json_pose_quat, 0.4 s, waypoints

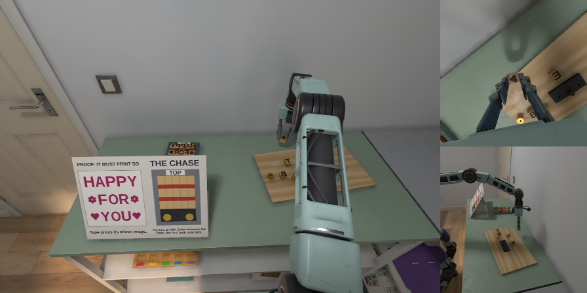R 723 -179 904, 10 -2 -100, -32 -95 -1, 29. Base. Camera 1 132 1567, 71 -2 -71, -3 -100 0
{"arm": {"position": [0.723, -0.179, 0.904], "rotation": [0.004, 0.986, -0.161, 0.050], "gripper": 0.029}, "base": [0.000, 0.000, 0.000]}

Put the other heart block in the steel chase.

{"arm": {"position": [0.723, -0.180, 0.904], "gripper": 0.023}, "base": [-0.001, 0.059, -0.001]}
